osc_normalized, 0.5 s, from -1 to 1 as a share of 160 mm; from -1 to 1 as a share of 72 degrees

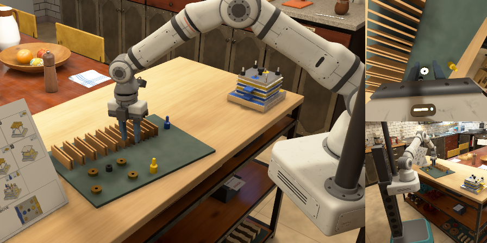R 427 523 84, -4 -8 -100, -69 -72 9, 34. Base. Camera -692 854 775, 80 -36 -48, -38 -92 5

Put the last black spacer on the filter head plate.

[-0.264, 0.437, -0.110, 0.057, -0.032, 0.024, 0.39, 0.000, 0.000, 0.000]
